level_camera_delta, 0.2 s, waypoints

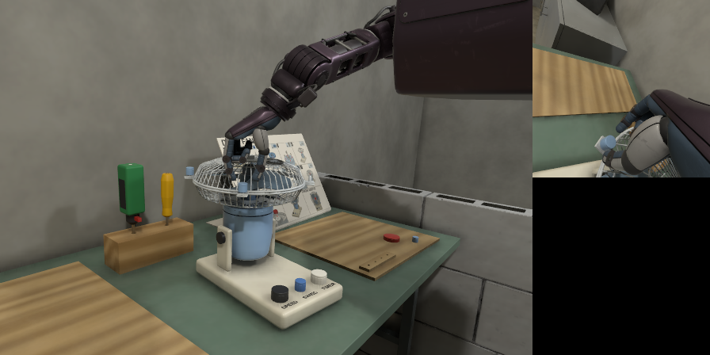R -32 116 603, 0 100 0, -100 0 -6, 15, tips 13 20 105, 13 59 106, 6 37 62, -8 34 56, -18 33 50. Base. Camera 363, 1 20 98, 100 -4 0

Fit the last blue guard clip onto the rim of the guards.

R500495500500500500499t500500500i500500500m500499500r500500500l500500500 B500500500
